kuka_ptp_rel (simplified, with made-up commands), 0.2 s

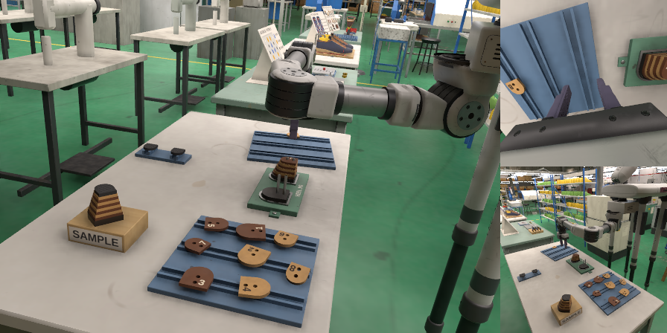R joints -33 92 85 117 85 94 80, 627 -189 92, -1 0 -100, -26 96 0, 49. Torso joints 613. Base. Camera 345 1025 494, 29 -87 -39, -93 -35 8

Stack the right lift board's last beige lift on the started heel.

PTP_REL {A1 7.34, A2 0.18, A3 1.04, A4 -6.20, A5 0.52, A6 -0.87, A7 -3.16}
